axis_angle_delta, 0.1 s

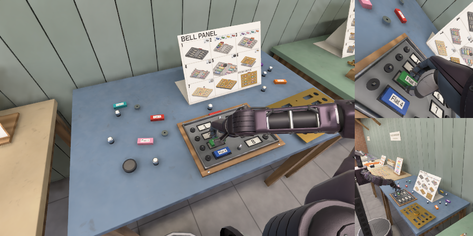R 392 -295 39, -10 -7 -99, 99 1 -11, 19, tips 12 23 104, 20 55 105, 5 56 105, -8 35 47, -18 35 43. Base. Camera 123 -31 563, 61 -24 -76, -36 -93 0

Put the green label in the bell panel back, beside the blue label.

position: 0.1 0.0 0.0; rotation: -0.42 -0.50 -0.76 0.1; gripper: 0.4; thumb: 0.1 1.3 -0.3; index: -0.1 -0.6 -0.2; middle: 0.0 -0.6 -0.2; ring: 0.0 -0.1 0.0; little: 0.0 0.0 0.0
base: 0.0 0.0 0.0
